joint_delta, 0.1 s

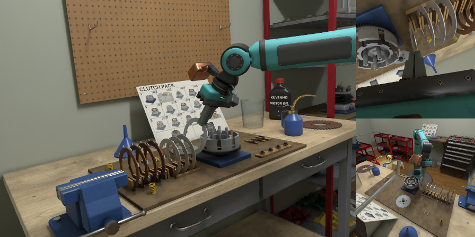R joints -29 -4 97 -9 55 41, 661 305 168, 53 16 -83, 8 97 24, 1. Camera 3 968 361, 75 -64 -19, -66 -75 -8

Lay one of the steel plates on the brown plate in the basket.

R603464550772435339499
